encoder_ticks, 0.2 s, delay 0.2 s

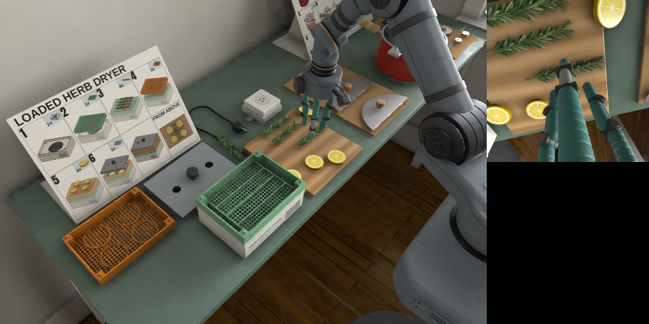R joints 25 -10 43 104 -10 38 -55, 568 -166 61, 0 0 -100, 50 -87 0, 47. Torso joints 769. Base. Camera 104 610 888, 46 -48 -74, -72 -69 0
2338,1930,2538,3230,1937,2481,1426,47,769,0,0,2048

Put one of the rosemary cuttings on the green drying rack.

2338,1930,2557,3229,1944,2461,1429,47,769,0,0,2048
